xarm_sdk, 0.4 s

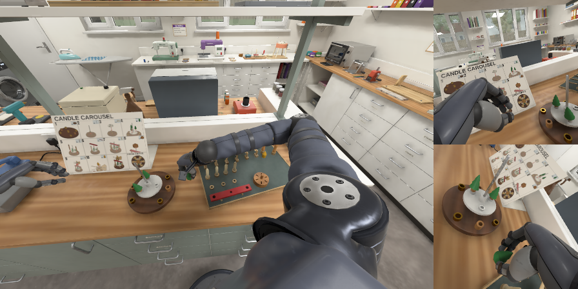R 474 -213 109, 0 -3 -100, 97 25 0, 16, tips 15 28 124, 24 59 125, 6 59 125, -10 41 59, -21 41 53. L 685 152 212, -9 -62 -78, -69 60 -40, 5, tips 15 -37 125, 21 -57 126, 4 -57 126, -12 -57 122, -28 -60 109. Base. Head -41 43. Camera 112 -55 638, 55 -48 -68, -66 -75 0
right.set_servo_cartesian([473.8, -212.8, 108.8, -179.8, 1.7, 104.6])
right.set_gripper_position(146)
right.move_thumb(15.1, 27.5, 124.3)
right.move_index(23.7, 59.0, 125.3)
right.move_middle(6.2, 59.0, 125.4)
right.move_ring(-10.3, 41.1, 58.8)
right.move_little(-21.5, 40.8, 53.4)
left.set_servo_cartesian([684.7, 152.2, 211.7, -152.6, -28.9, -145.4])
left.set_gripper_position(42)
left.move_thumb(15.0, -37.1, 124.5)
left.move_index(21.0, -56.6, 125.5)
left.move_middle(4.1, -57.0, 125.6)
left.move_ring(-12.5, -57.5, 121.9)
left.move_little(-27.8, -59.8, 109.3)
base.move(0.0, 0.0, 0.0)
head.move(-41.4, 43.0)

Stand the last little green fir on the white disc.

right.set_servo_cartesian([506.8, -162.0, 115.8, -180.2, 2.1, 86.9])
right.set_gripper_position(14)
right.move_thumb(15.0, 33.4, 123.0)
right.move_index(23.1, 56.0, 124.4)
right.move_middle(6.0, 55.3, 123.8)
right.move_ring(-10.3, 42.0, 58.0)
right.move_little(-20.9, 40.7, 53.2)
left.set_servo_cartesian([684.8, 152.5, 211.6, -152.6, -29.0, -145.4])
left.set_gripper_position(46)
left.move_thumb(14.7, -36.3, 125.1)
left.move_index(21.0, -56.8, 125.6)
left.move_middle(4.1, -57.1, 125.6)
left.move_ring(-12.5, -57.4, 121.9)
left.move_little(-27.8, -59.0, 109.3)
head.move(-41.3, 43.0)
